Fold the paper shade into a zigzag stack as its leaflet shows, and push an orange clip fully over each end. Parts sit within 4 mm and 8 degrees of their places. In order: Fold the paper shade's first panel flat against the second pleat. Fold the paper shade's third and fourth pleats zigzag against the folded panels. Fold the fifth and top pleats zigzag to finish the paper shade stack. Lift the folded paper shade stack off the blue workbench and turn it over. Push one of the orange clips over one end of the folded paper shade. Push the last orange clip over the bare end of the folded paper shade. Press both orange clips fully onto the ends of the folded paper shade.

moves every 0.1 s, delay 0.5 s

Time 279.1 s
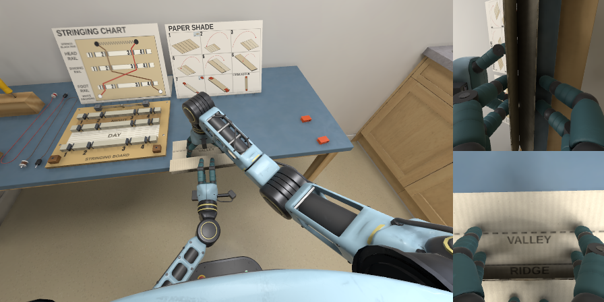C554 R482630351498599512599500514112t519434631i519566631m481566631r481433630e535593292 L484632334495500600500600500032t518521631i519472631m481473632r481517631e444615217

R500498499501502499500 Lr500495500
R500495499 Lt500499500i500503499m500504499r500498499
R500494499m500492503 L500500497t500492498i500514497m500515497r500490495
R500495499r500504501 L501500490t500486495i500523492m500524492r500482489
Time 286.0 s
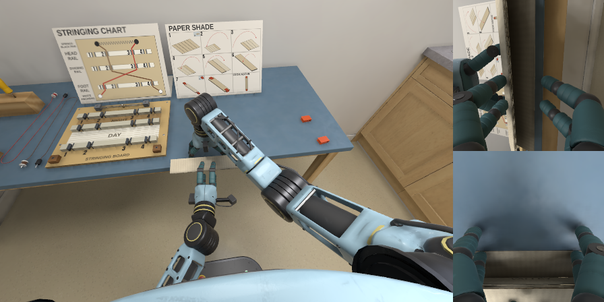C554 R484630346500600503600500509112t519434631i519566631m481567631r481433631e536594291 L486630327500522597500597478043t518523631i519465631m481465631r481524631e449612206

Li500506500m500507500
Li500506500m500507500
Li500506500m500507499
hold
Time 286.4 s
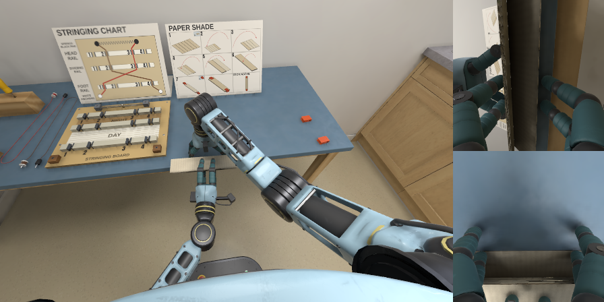C554 R484630345500600503600500509112t519434631i519566631m481566631r481434631e536594291 L485630331500503600500600497042t518524631i519466631m481466631r481524631e443614213

Rr500509502 Li500505500m500506499
hold
Li500503499
R501501500 Lt500495500i500502499m500501500r500495500
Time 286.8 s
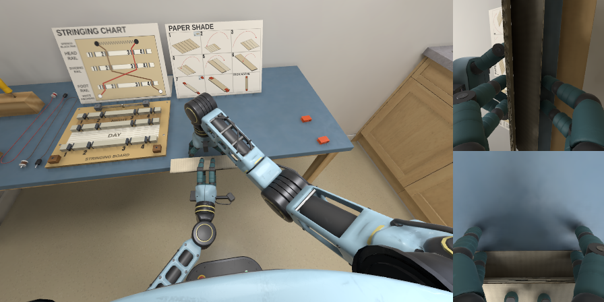C554 R484630345499600503600500509112t519434631i519566631m481566631r481434631e536594291 L485630332501499600500600501038t518524631i519470631m481470632r481524631e441615216

R501497501500498500500 L500502501i500501500m500500499
R500493504502497500500 L501504501t500495500m500499500r500495500
R499490510504497500500r500507503 L501504500t501500500i500501500r500495500
R498486514508498501500 L501504500t500501500r500495500
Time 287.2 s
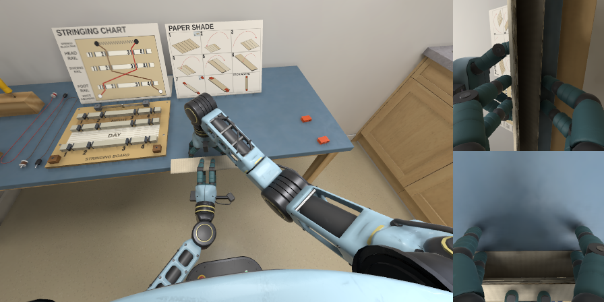C554 R484630345500600503600500509112t519434631i519566631m481566631r481434631e536594291 L485630332501499600500600501035t518524631i519472632m481472631r481524631e441615216

R498483516512499501500m500502500r500501501 L500504499t500496499i500508498m500507499r500494498
R498480514514500502500m500503499r500495499 L500504499t500482493i500528491m500527492r500476489
R499479511516500502500r500493498 L500504499t500472486i500543478m500542480r500461475
R499481507515500502500 L500504499t500472483i500543473m500543474r500460470
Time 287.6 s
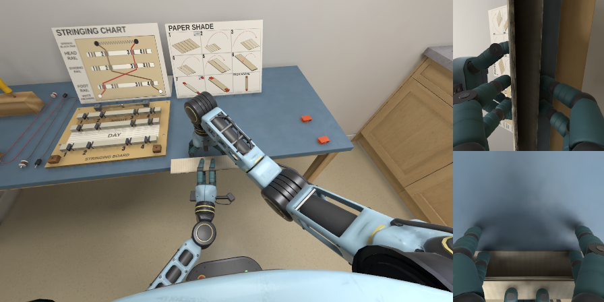C554 R484629346500600504599500510112t519434631i519566631m481564632r481439632e536594291 L485631332501499600500600501032t518519631i519471632m481470631r481519631e441615216

R500485504513500502500r500496498 L500503499t500483489i500528482m500530481r500474480
R500489501510500501500 Lt500484491r500475481
L501501499
L501501499
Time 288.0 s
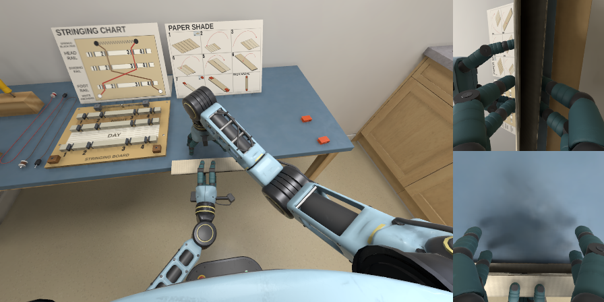C554 R483624351498599515599500512112t519434631i519566631m481565632r481439633e537593292 L485632332501500600500600500011t519511628i519483629m481482629r481508628e441615216

hold
hold
hold
hold
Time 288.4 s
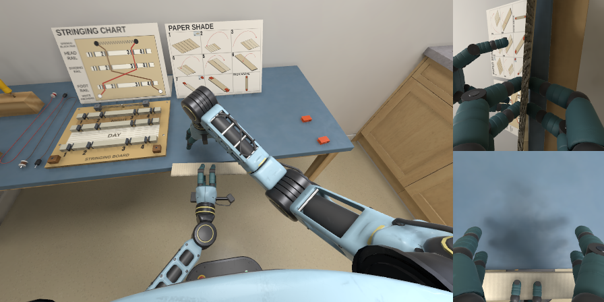C554 R483619353497596529599500512112t519434631i519566631m481566631r481435631e539595291 L485633332501500600500600500000t519505625i519490626m481487627r481503625e440615217

Le492501506
L500499499e482501515
Rt500501500i500499500m500499500r500501500 Lm500530480r500475482e473501522
R502494505500499500500t500512500i500488500m500488500r500512500 L499497499e475501520
R506486513501497500500t500512500r500512500 L498493499e483500512
R522481517502493501500t500511500i500489500m500489500r500511500 L498486497e491499502
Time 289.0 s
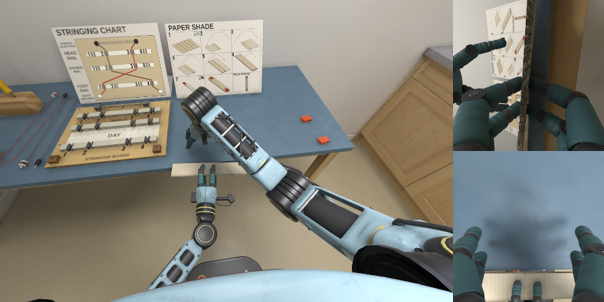C554 R483619353497595530599500511112t519434631i519566631m481566631r481434631e539595291 L485633332501500600500600500000t519505625i519490626m481487627r481503625e440615217

R544482515503486501500t500511500i500489500m500490500r500511500 L498479497e495499495
R564487510504481502500t500511500i500489500m500489500r500511500 L496476496500500494500e495498492
R575491506505477502500t500511500i500489500m500489500r500511500 L491476496500499486500
R577493505505475502500t500510500i500489500m500490500r500511500e569513490 L486476497500499476500
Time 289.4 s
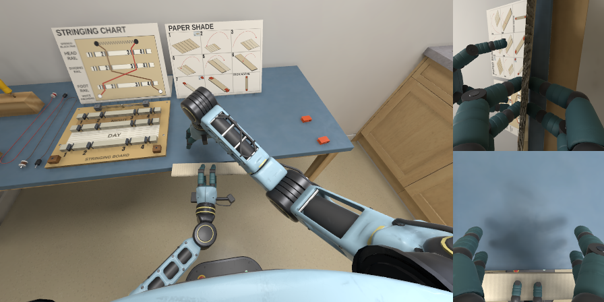C554 R483619353497595530599500512110t519437631i519563631m481563632r481437631e539595291 L485633332501500600500600500000t519505625i519490626m481487627r481503625e434616222

R573494504506473502500t500504500i500496500m500491500r500504500e567508488 L481474497501498469500
R562496503506470503500t500504500i500496500m500496500r500504500 L478470498501498462500r500476483
R547498502506468504500t500500499i500500499m500500499r500500499 L475466498501498458500
R532500502505466505500t500507499i500489499m500491499r500511499 L474462498502498453500
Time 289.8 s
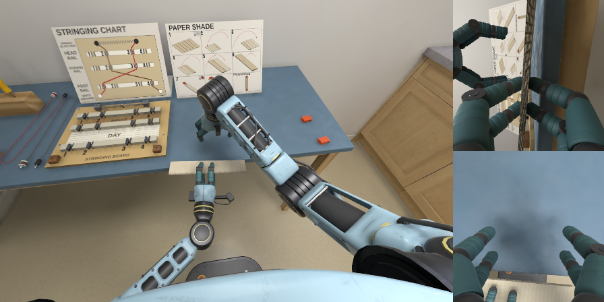C554 R494614358492594532597500523080t519453631i519549632m481549632r481451631e548596293 L484628331501500600501600500000t519505625i519490626m481487627r481503625e432615222

R520501502505466505500t500501500i500497500m500498500r500503500 L473459499502497450500
R513501502505465506500t500508500i500489499m500488499r500511499 L473458500503497446500
R510502502505465507500t500498500i500502500m500502500r500498500 L474458501503497444500
R509502503504465507500 L476462502504496442500
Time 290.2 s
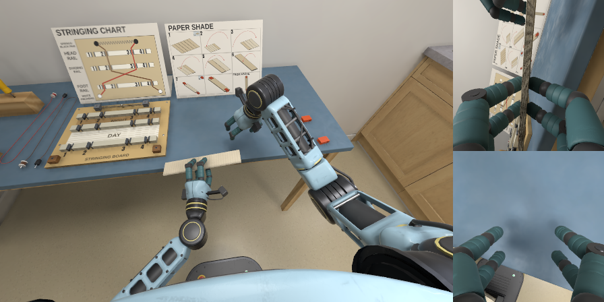C554 R516612360479592534587501550064t519461631i519541632m481539632r481460631e568600289 L479620331500500600530595500000t519505625i519490626m481487627r481503625e428614218

R509503503503465507500t500496500 L479468503504496440500
R508502503503465508500 L482477505504497439500m500530479r500476484e518502495
R508502503502464508500 L486485507505497438500e524502496
R508502503502464508500 L491495508505497438500e533502495
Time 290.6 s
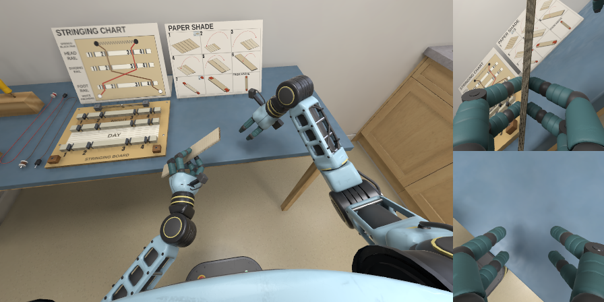C554 R524612360463589528562501578053t519465631i519534631m481534631r481466631e578599286 L471608331498501600575567501000t519505625i519490626m481488627r481503625e426613214

R508502503501465508500 L494503509505497439500e544500493
R507502502501469508500 L497510510505497441500e550498493
R505501501501474506500 L498512511506497443500
R503500500501482504500 L498514511506497446500
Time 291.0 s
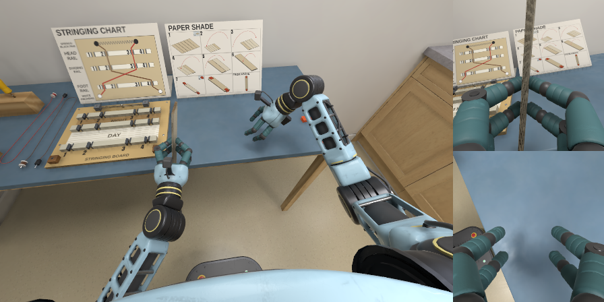C554 R527613361448584514528502596057t519463631i519536631m481536631r481464631e581596288 L464597332495500600600508505000t519505625i519490626m481488627r481503625e430613211

R501500500500490502500 L498513511506497448500e538495503
L498511510505498452500e521499508
L498508510505498456500e506502511
L498506510505498461500e498504513
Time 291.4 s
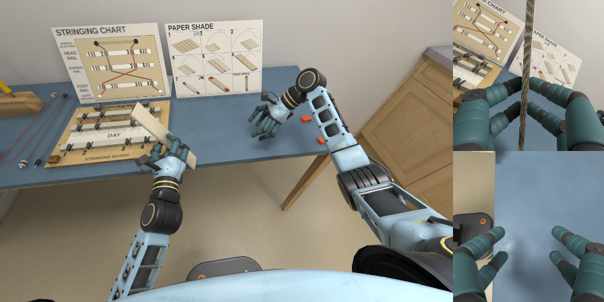C554 R529614362439579493490501600057t519463631i519537631m481537631r481464631e580591294 L461597335492500600583444507000t519505625i519490626m481488627r481503626e442613209

L498504509504498465500t500485491i500528481m500531478e499503512
L499501506504499473500e499503509
L499501503
hold
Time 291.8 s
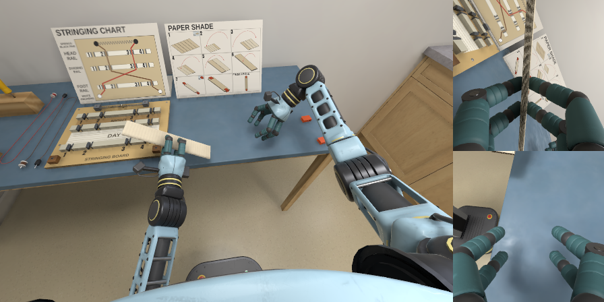C554 R530614362438577484475500597058t519463631i519537631m481537631r481464631e578587297 L460601339489500599539408504000t519505625i519490626m481488627r481503626e455612209

hold
hold
hold
hold
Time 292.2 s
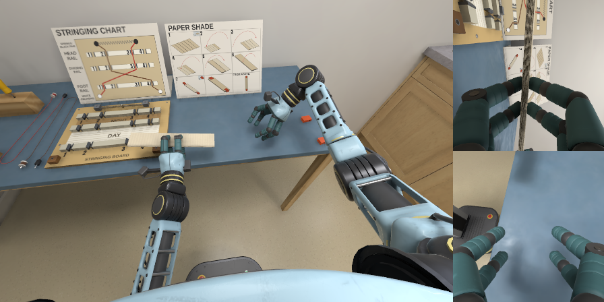C554 R530614362438577483475500597058t519463631i519537631m481537631r481464631e578587297 L460603342487500599500400500000t519505625i519490626m481488627r481503626e455612212

hold
hold
R498499498 L499499498m500531477r500477484
hold
hold
R499499499 L499499499
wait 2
